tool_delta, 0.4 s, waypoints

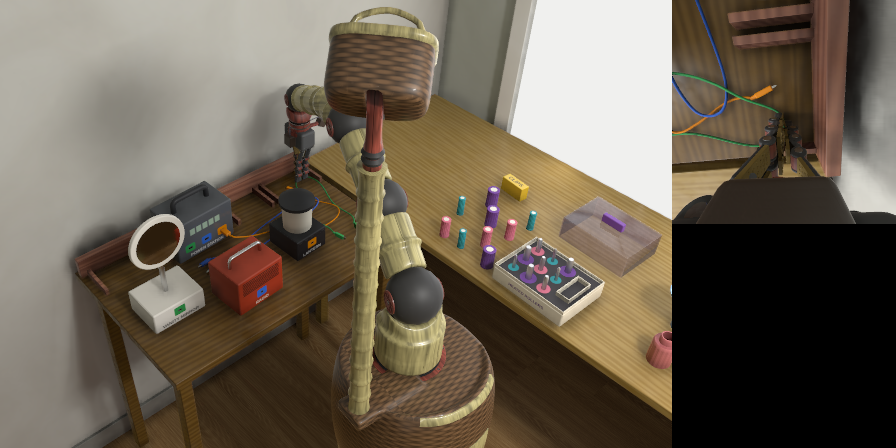R -89 1418 1887, -1 100 0, -63 0 78, 0. Base. Camera 2221, 1 65 76, 100 -2 0

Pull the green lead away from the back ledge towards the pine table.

R492485422489497506500 B500500500
